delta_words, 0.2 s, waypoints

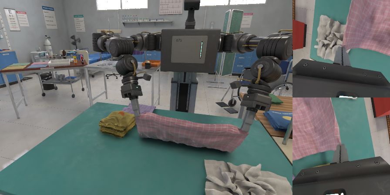R -38 313 600, 22 88 -43, -31 -36 -88, 2. L 347 313 492, -30 91 -29, 21 36 91, 2. Base. Camera 1277, 0 37 93, 100 0 0

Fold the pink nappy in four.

R right 8 up 6 away 29 tipaway 2 close 1 L right 9 up 6 away 30 tipaway 2 tipright 1 close 2 B500500500
